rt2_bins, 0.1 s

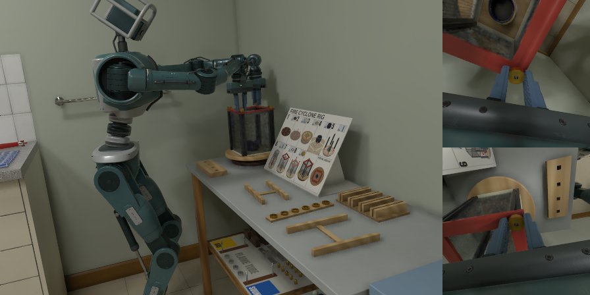R 503 108 1028, 0 0 -100, -95 -33 0, 25. L 605 294 1026, 0 0 -100, -47 88 0, 23. Base. Camera 321 -1581 1251, 4 97 -23, 99 -6 -8

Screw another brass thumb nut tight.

0 128 128 128 128 128 92 174 128 128 128 128 127 91 173 128 128 128
